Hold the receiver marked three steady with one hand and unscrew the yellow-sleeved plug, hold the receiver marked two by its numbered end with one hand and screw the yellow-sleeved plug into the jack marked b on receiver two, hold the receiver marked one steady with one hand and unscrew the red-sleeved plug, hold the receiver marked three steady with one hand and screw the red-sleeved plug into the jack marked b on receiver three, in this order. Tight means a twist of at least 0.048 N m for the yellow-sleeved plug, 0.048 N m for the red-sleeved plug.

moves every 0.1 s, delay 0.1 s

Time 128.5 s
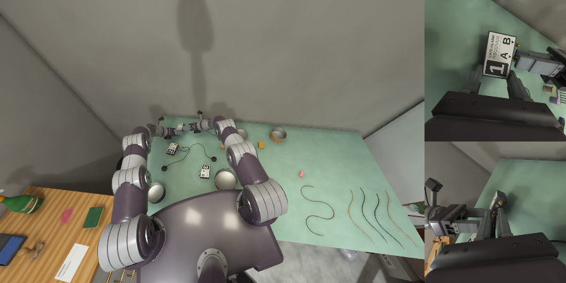C556 R450695411414546522550568554013e516623348 L444704403552573543585452478054e426618324

R500498498454526512500
R500498498454525512500
R500498499465519510500
R501499499484509505500
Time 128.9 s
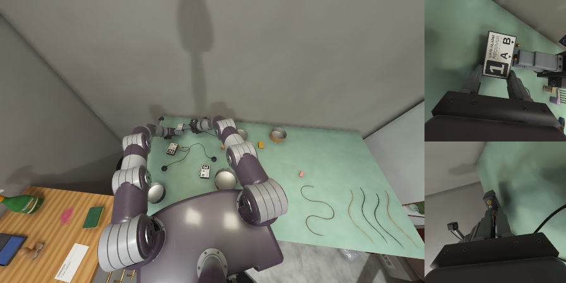C556 R450695410414546522541588476013e516622348 L444704403552573543585452478054e426618324

R501499498496502501500
hold
R500498498501500499486
hold
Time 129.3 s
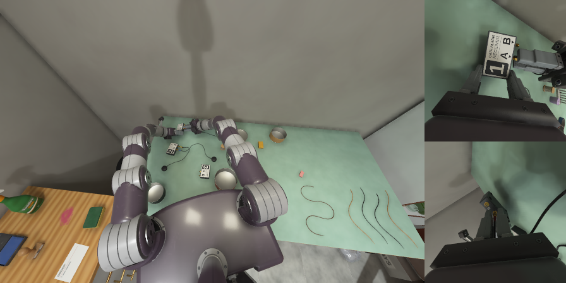C556 R450695410414546522535585460013e516623348 L444704403552574543585452478054e426618324

R501499498500500500500
R501499498
R501499498511494497500
R501498498530484492500
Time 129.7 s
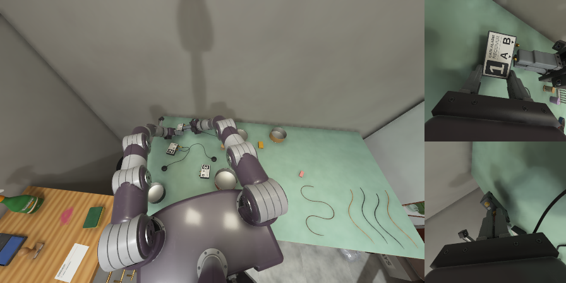C556 R450695410414546522535585460007e516622348 L444704403552574543585452478054e426618324

R500499498542477489500
R500499498545475488500
R501499498546475488500
R501499498547474488500
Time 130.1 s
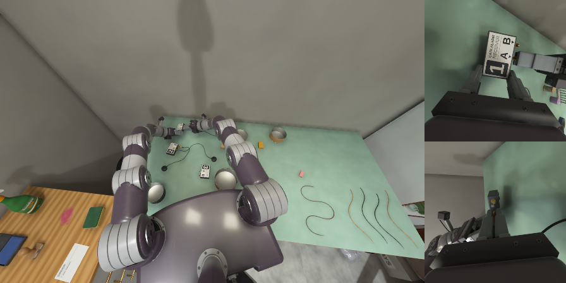C556 R450695410414546522551583523007e516622348 L444704403552574543585452478054e426618324

R501499498547474488500
R501498498546475488500
R501498498546475488500
R500499498547474488500
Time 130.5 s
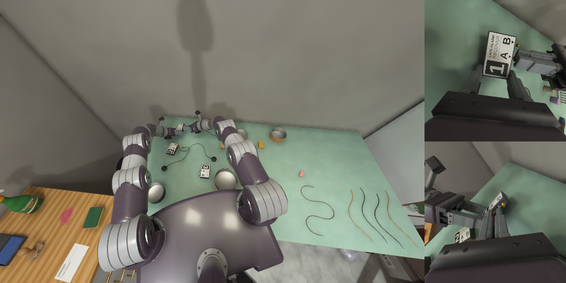C556 R450695410414546522540532586007e516623347 L444704403552574543585452478054e426618324

R500499498547474488500e500505499
R501499498546475488500
R501499498546475488500
R501498499546475488500
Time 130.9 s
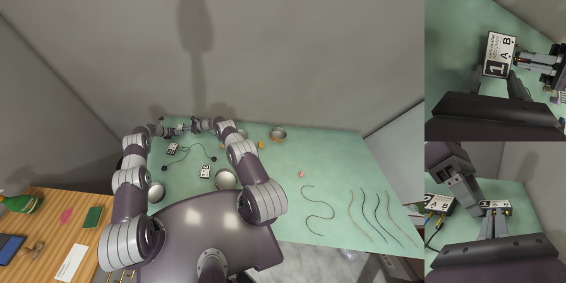C556 R450695410414546522502460592007e516623347 L444704403552574543585452478054e426617324

R501498499546475488500
R501499498547475488500e500505498
R501499498547475488500
R501499498547474487500
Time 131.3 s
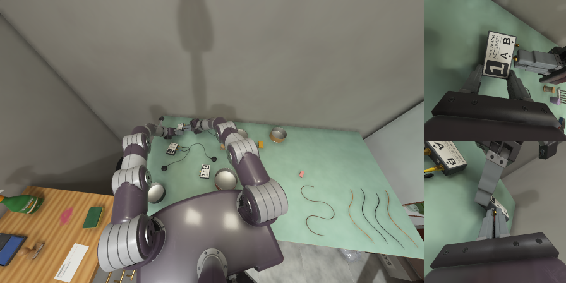C556 R450695410414546523464414537007e517625346 L444704403552574543585452478054e426618324

R501498499547474487500
R500499499546475488500
R501499498535481491500
R501499498517491495500
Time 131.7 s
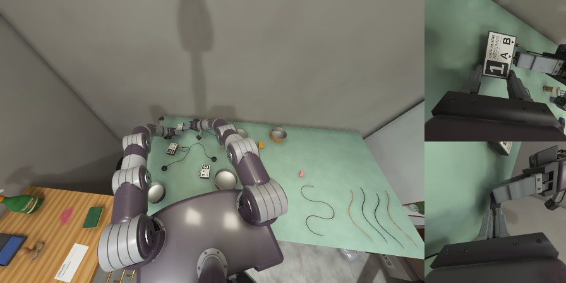C556 R450695410414546522449425458007e517628344 L444704403552574543585452478054e426618324

hold
hold
R501498499500500500510
R501498499500500500506
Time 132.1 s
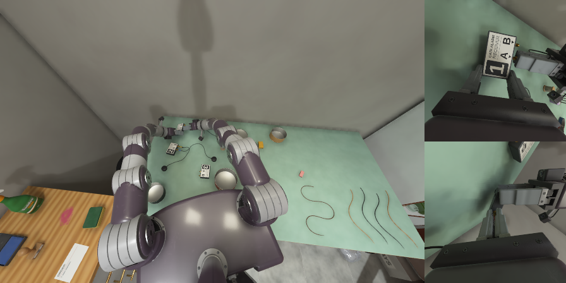C556 R450695410414546522450435443007e517628343 L444704403552574543585452478054e426618324

R500498498497502501500
R500499498480511505500
R500499498463521510500
R501499498456525512500
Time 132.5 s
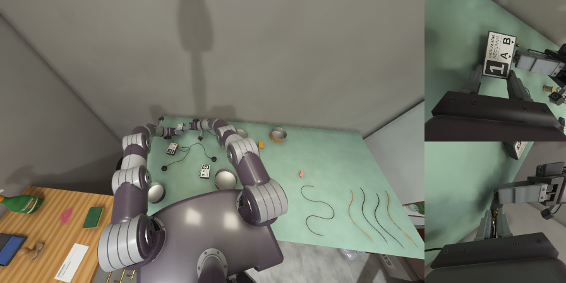C556 R450695410414546522449426456013e517628344 L443704403552573543585452478054e426618324

R501498498454525512500
R501498498453525512500
R500498498453526513500
R500498498454526513500
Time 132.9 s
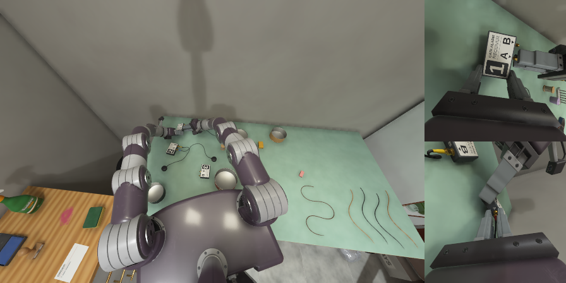C556 R450695410414547522462414534013e517624346 L444704403552574543585452478054e426618324

R500499498455525512500
R501499499454525512500
R501499499453525512500
R501498498454525512500
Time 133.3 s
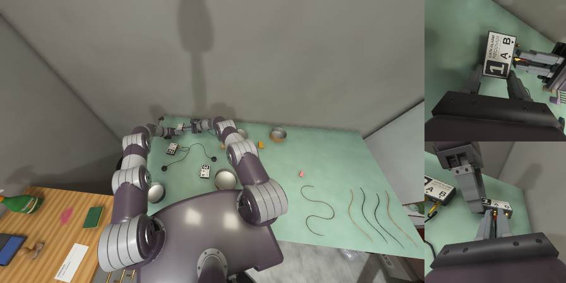C556 R450695410414546522501458591013e516623347 L444704403552574543585452478054e426618324

R500498498454526512500
R500498499454526513500
R500499498454526512500
R501499498454525512500
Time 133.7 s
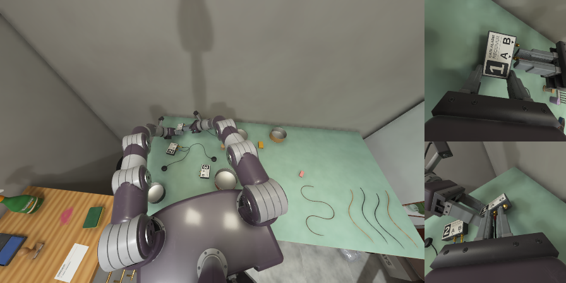C556 R450695410414546522539530587013e516622348 L444704403552574543585452478054e426618324

R501499498454525512500
R501499499454526512500
R500498499454526512500
R500498498454525512500
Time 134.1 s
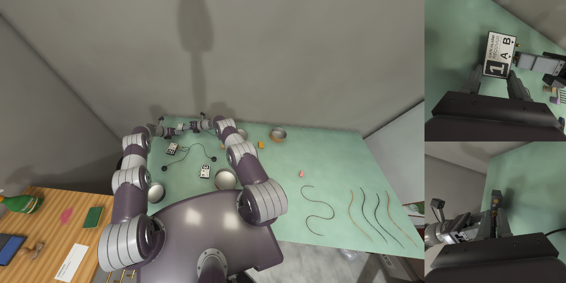C556 R450695410414546522551582526013e516622348 L444704403552574543585452478054e426618324

R500499498457523512500
R501499498474514507500
R501498498491505502500
R501498499499501500500
